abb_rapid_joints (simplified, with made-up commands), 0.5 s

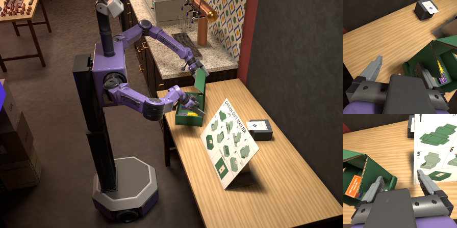R joints 102 57 59 126 -128 -64 102, 536 -176 178, 70 10 -71, 13 -99 -1, 93. L joints 103 48 58 94 -75 -25 5, 641 163 180, 53 -47 -71, -67 -74 0, 94. Torso joints 808. Base. Camera 188 -1558 1279, 10 77 -62, 99 -15 -3
T_ROB_R: MoveAbsJ [101.9,57.2,59.4,126.0,-128.0,-64.4,102.0], v10, fine, tool0;
T_ROB_R: g_MoveTo 93.3;
T_ROB_L: MoveAbsJ [102.7,48.1,57.6,93.7,-75.3,-25.2,5.3], v10, fine, tool0;
T_ROB_L: g_MoveTo 93.6;
Set_torso [808.4];
Set_base [0.0,0.0,0.0];

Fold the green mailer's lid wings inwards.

T_ROB_R: MoveAbsJ [97.5,56.7,57.7,131.4,-134.8,-69.9,111.1], v100, fine, tool0;
T_ROB_R: g_MoveTo 93.7;
T_ROB_L: MoveAbsJ [104.1,53.1,52.0,102.1,-88.9,-20.4,14.3], v100, fine, tool0;
T_ROB_L: g_MoveTo 94.0;
